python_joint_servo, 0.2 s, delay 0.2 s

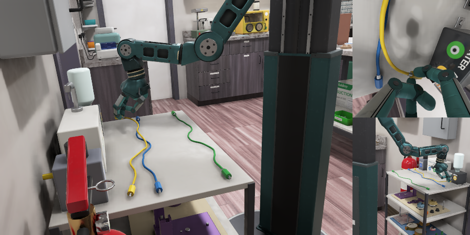R joints 52 28 70 0 -109 -1, 394 -405 34, 31 -39 -87, 53 -68 50, 21, tips 0 29 104, 12 7 148, -12 7 148. Torso joints 752. Base. Camera 897 447 350, -63 -70 -33, -73 68 -7
arm.servo_j([0.915, 0.497, 1.230, 0.003, -1.900, -0.012])
arm.gripper.move(0.021)
arm.move_thumb(0.000, 0.029, 0.104)
arm.move_index(0.012, 0.007, 0.148)
arm.move_middle(-0.012, 0.007, 0.148)
torso.move(0.752)
base.move(0.000, 0.000, 0.000)

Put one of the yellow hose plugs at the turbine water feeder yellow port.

arm.servo_j([0.944, 0.519, 1.183, -0.074, -1.859, -0.437])
arm.gripper.move(0.006)
arm.move_index(-0.003, -0.001, 0.138)
arm.move_middle(0.002, -0.001, 0.139)
